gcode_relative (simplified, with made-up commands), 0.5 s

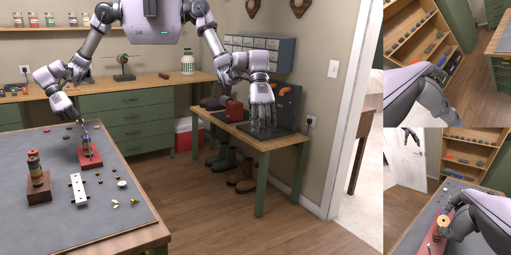R 400 -277 187, -24 34 -91, 86 51 -4, 15, tips 15 25 124, 22 66 126, 5 44 67, -12 41 59, -27 39 54. L 592 425 254, 0 0 -100, -100 0 0, 96, tips 15 12 123, 26 -105 124, 5 -106 125, -16 -106 122, -40 -102 103. Base. Camera 1496 253 584, -93 -4 -36, -5 100 0

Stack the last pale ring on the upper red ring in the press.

T1 G91 G1 X-4.9 Y6.9 Z-17.0 A0.0 B0.0 C0.0 S0.1
